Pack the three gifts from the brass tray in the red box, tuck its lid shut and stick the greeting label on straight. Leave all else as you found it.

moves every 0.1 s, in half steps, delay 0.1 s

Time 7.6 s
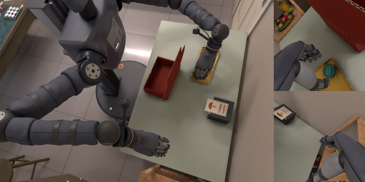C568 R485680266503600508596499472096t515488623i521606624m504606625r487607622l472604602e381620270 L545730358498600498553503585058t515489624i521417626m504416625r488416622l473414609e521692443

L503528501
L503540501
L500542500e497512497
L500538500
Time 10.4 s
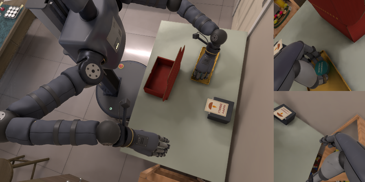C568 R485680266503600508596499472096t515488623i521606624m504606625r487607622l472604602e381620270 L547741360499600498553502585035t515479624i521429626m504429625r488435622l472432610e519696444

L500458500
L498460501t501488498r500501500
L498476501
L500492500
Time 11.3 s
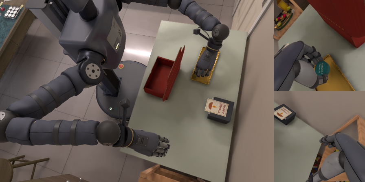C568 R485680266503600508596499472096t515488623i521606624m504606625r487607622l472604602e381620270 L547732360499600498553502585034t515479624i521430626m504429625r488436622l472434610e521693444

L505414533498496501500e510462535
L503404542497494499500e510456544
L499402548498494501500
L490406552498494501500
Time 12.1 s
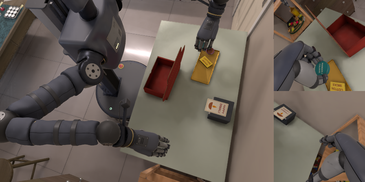C568 R485680266503600508596499472096t515488623i521606624m504606625r487607622l472604602e381620270 L543695378500600496547504588034t515479624i521430626m504429625r488436622l472434610e522679463

L413466552500492500500e471488575
L403488537501492502500
L398506521501492502500
L400528499501492502500
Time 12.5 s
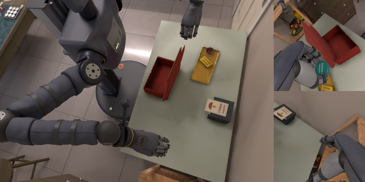C568 R485680266503600508596499472096t515488623i521606624m504606625r487607622l472604602e381620270 L525688389501600495541504591034t515479624i521430626m504429625r488436622l472434610e516677478

L406544477501494502500
L421556457501494502500
L435562443501494502500
L444568435501494502500
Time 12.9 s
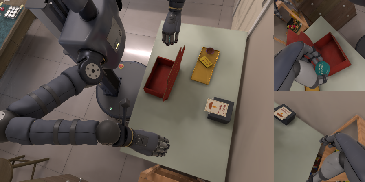C568 R485680266503600508596499472096t515488623i521606624m504606625r487607622l472604602e381620270 L504698384501600496536503593034t515479624i521430626m504429625r488436622l472434610e514683478

L454574433501494502500
L463576433
L468578435500496500500
L476578443500496500500t500487497i500508498
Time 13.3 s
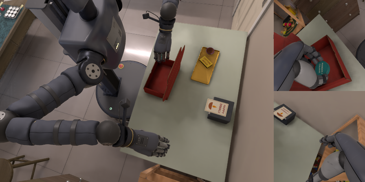C568 R485680266503600508596499472096t515488623i521606624m504606625r487607622l472604602e381620270 L494714369500600497532503595034t515479624i521430626m504429625r488436622l472434610e516694465

L482578453500496500500
L488576466
L492572477
L496560486
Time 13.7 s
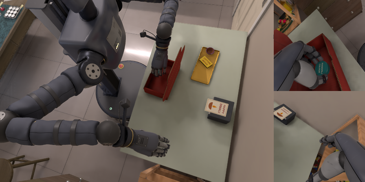C568 R485680266503600508596499472096t515488623i521606624m504606625r487607622l472604602e381620270 L490731360499600498530502595034t514478624i521430625m504429626r488436622l472434610e512703459

L498548494
L500536500
L501528502t501490498i499506499
L500516500t500497500i500502500m500501500
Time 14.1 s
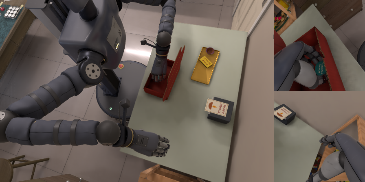C568 R485680266503600508596499472096t515488623i521606624m504606625r487607622l472604602e381620270 L490741359500600497530503595034t514478624i521430625m504429626r488436622l472434610e510707460

Lt500501500i500499500m500499500r500499500l500499500
Lt500502500i500498500m500498500r500497500l500497500
Lt500503500i500497500m500496500r500496500l500496500
Lt500504500i500496500m500495500r500495500l500495500
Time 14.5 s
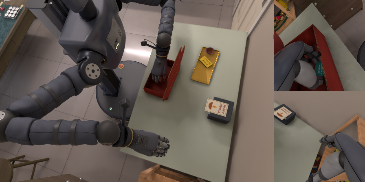C568 R485680266503600508596499472096t515488623i521606624m504606625r487607622l472604602e381620270 L490742359500600497530503595039t514481624i521428626m504428626r488434622l472432610e509707460

Lt501505500i500494500m500495500r500488500l500487500
Lt501502500l500489500
hold
hold
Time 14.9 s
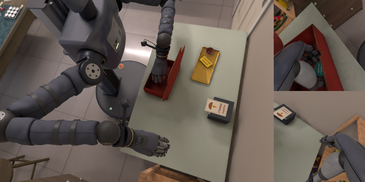C568 R485680266503600508596499472096t515488623i521606624m504606625r487607622l472604602e381620270 L490742359500600497530503595048t515485624i521423626m504422626r488423622l472421610e509707460

hold
hold
L501484502t500503500i500497500m500496500r500497500l500497500
L501464502
L502438504500502500500
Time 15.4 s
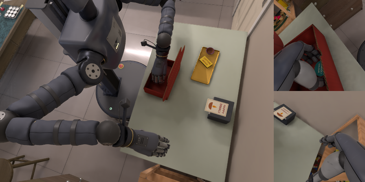C568 R485680266503600508596499472096t515488623i521606624m504606625r487607622l472604602e381620270 L490741359500600497530503595049t515485624i521421626m504421626r488421622l472418610e510707460

L504416505499506498500r500499500
L509406516500510496500
L517406530502514495500
L528420551501520493500
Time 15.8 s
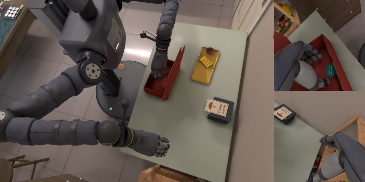C568 R485680266503600508596499472096t515488623i521606624m504606625r487607622l472604602e381620270 L492722361502600497535502594054t515488624i521419626m504418626r488418622l472416610e517695459

L538440569501524491500
L544470583501524493500
L549496590500522494500
L552514593500518496500
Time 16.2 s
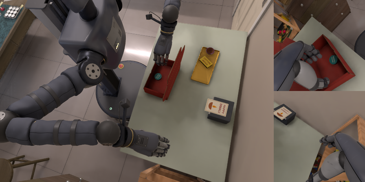C568 R485680266503600508596499472096t515488623i521606624m504606625r487607622l472604602e381620270 L499711374507600497549499587054t515488624i521419626m504418626r488418622l472416610e516689470

L553524590500516496500
L554532586500514496500
L555536583500514496500
L560538579501514497500
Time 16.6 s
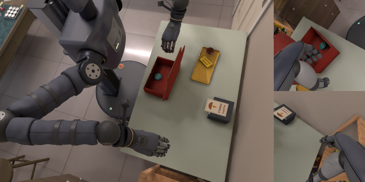C568 R485680266503600508596499472096t515488623i521606624m504606625r487607622l472604602e381620270 L510716394510599495559498581054t515488624i521419626m504418626r488418622l472416610e506687488

L566540574501514497500e473490533
L575544564500516500500e488494514
L580544546501516502500
L587534511503518503500
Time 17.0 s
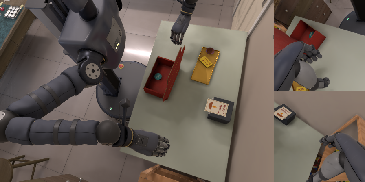C568 R485680266503600508596499472096t515488623i521606624m504606625r487607622l472604602e381620270 L525724410510599493567498574054t515488624i521419626m504418626r488418622l472416610e500686495

L589522475503518503500
L582510442504516505500
L570500420505514507500
L561492407505514507500
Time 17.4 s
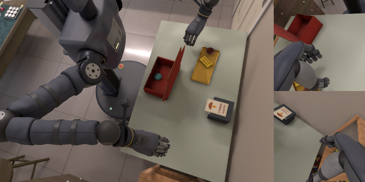C568 R485680266503600508596499472096t515488623i521606624m504606625r487607622l472604602e381619270 L545730405504600494577500564054t515488624i521419626m504418626r488418622l472416610e514689474

L553490404504512505500
L546494403504510505500
L538500410504508505500
L527508434503504503500
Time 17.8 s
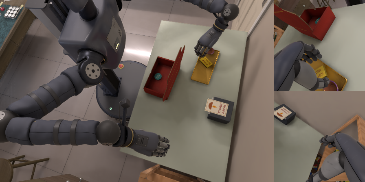C568 R485680266503600508596499472096t515488623i521606624m504606625r487607622l472604602e381619270 L555729387499600497582503558054t515488624i521419626m504418626r488418622l472416610e522686453

L514514461503502501500
L506512484
hold
hold
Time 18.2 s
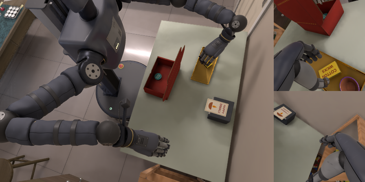C568 R485680266503600508596499472096t515488623i521606624m504606625r487607622l472604602e381619270 L558731377497600499583503555054t515488624i521419626m504418626r488418622l472416610e524684439

hold
L500514500
L500528500
L500538500500502500500e498508494
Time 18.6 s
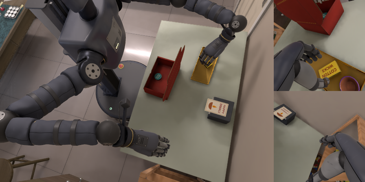C568 R485680266503600508596499472096t515488623i521606624m504606625r487607622l472604602e381620270 L558733377497600499583503556054t515488624i521419626m504418626r488418622l472416610e523685438

L500540500499502498500
L502536499
L500530500
L500516500
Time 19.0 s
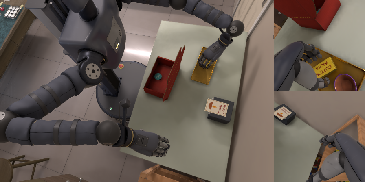C568 R485680266503600508596499472096t515488623i521606624m504606625r487607622l472604602e381620270 L559740377498600498584503555054t515488624i521419626m504418626r488418622l472416610e523687437

hold
hold
Lt500495500i500505500m500506500r500505500l500504500
hold
Lt500495500i500505500m500506500r500505500
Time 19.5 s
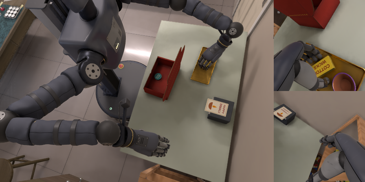C568 R485680266503600508596499472096t515488623i521606624m504606625r487607622l472604602e381620270 L559742377498600498584502555053t515487624i521420626m504419626r488419622l472417610e522688437

Lt500496500i500506500m500506500r500505500l500503500
Lt500496500i500506500m500506500r500505500l500503500
Lt500496500i500506500m500506500r500505500l500503500
Lt500495500i500506500m500506500r500505500l500503500
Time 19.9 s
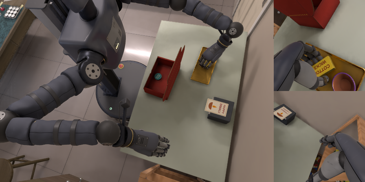C568 R485680266503600508596499472096t515488623i521606624m504606625r487607622l472604602e381620270 L559742377498600498584502555040t515483624i521428626m504428626r488426622l472422610e523688437

Lt500495500i500506500m500506500r500505500l500504500
Lt500499500i500502500m500501500r500507500l500505500
Lt501493499i500503499m500501499r500507500l500511500
Lt501488498i500505498m500502498r500502499
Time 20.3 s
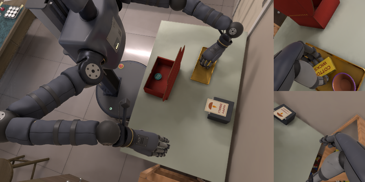C568 R485680266503600508596499472096t515488623i521606624m504606625r487607622l472604602e381620270 L559742377498600498584502555035t515482625i521432626m504432626r488434622l472428610e523688437

Lt501484497i499506498m500503498r500502499
L500492500t500485497
L500476500t500485497i500508498m501504499r500501500l501501500
L500462500
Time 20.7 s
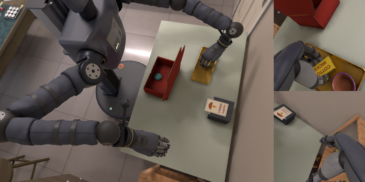C568 R485680266503600508596499472096t515488623i521606624m504606625r487607622l472604602e381620270 L559741377498600498584502555033t516480624i521432625m503432625r487434622l472436610e523687437

L500458500r500502499
L500466500t499486497
L500484500
hold
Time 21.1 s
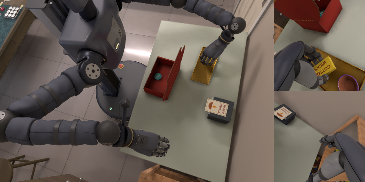C568 R485680266503600508596499472096t515488623i521606624m504606625r487607622l472604602e381620270 L559733377498600498584502555033t516480624i522432625m504432625r487433622l473436610e524685439

L500500500
hold
L498492501500498500500
L497476503500496500500
L495452509500488500500
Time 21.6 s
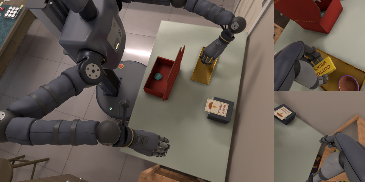C568 R485680266503600508596499472096t515488623i521606624m504606625r487607622l472604602e381620270 L558733377498600498583502555033t515480624i522432625m504432625r487433622l473436610e524685439

L490426517500478500500e502482556
L483410522500468500500e500478572
L473406524498464501500e496478578
L464410524498462501500
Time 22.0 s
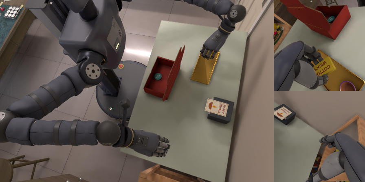C568 R485680266503600508596499472096t515488623i521606624m504606625r487607622l472604602e381620270 L556719380499600498574502567033t515480624i522432625m504432625r487433622l473436610e524681450

L458412524500462500500
L447416523501464502500
L435420521499464503500
L423428519499464503500
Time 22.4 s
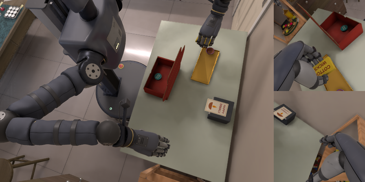C568 R485680266503600508596499472096t515488623i521606624m504606625r487607622l472604602e381620270 L547699385500600498552502585033t515480624i522432625m504432625r487433622l473436610e521677466

L414438517501468502500e476474562
L407448511501470502500
L401458507501470502500
L397470498501470502500
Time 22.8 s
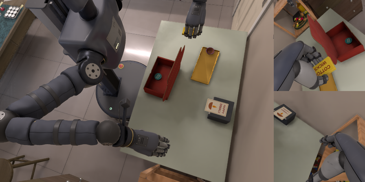C568 R485680266503600508596499472096t515488623i521606624m504606625r487607622l472604602e381619270 L529685389500600497530503595033t515480624i522432625m504432625r487433622l473436610e516672479

L394482491501470502500
L397498478501468502500
L405514464501464502500
L419530452501462502500
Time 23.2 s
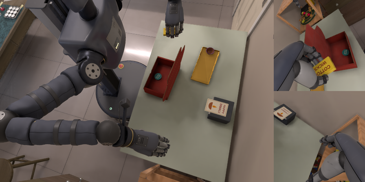C568 R485680266503600508596499472096t515488623i521606624m504606625r487607622l472604602e381620270 L507682387501600498507502600033t515480624i522432625m504432625r487433622l473436610e514668483

L436546442501462502500
L455558434498462501500
L470568430498462501500
L483574429498464501500
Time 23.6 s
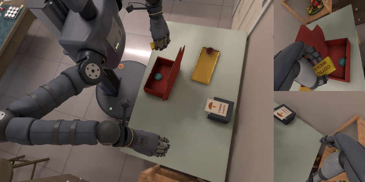C568 R485680266503600508596499472096t515488623i521606624m504606625r487607622l472604602e381619270 L493691375501600498479502598033t515480624i522432625m504432625r487433622l473436610e522667469

L491580428498466501500
L498584429500468500500
L502586434500470500500
L507586440499472498500e492552434
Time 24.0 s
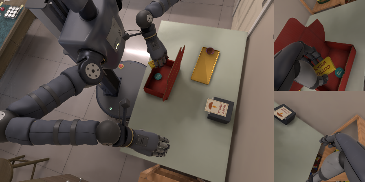C568 R485680266503600508596499472096t515488623i521606624m504606625r487607622l472604602e381619270 L490708359501600498455502590033t515480624i522432625m504432625r487433622l473436610e525676447

L509586449499476498500e487550449
L509586459500482500500e483552464
L507584471500486500500e481550480
L506572482500490500500t498486497m499504499r501502499e483542492
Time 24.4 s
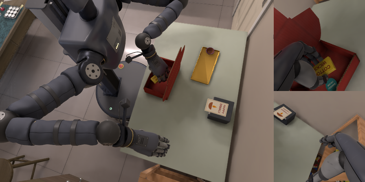C568 R485680266503600508596499472096t515488623i521606624m504606625r487607622l472604602e381620270 L491726348501600498441502581033t515480624i522432625m504432625r487433621l473436610e522688435

L503556492e487530499
L501544497e491522504
L502532499
L501522502t500493499i500504499m500502500r500501500
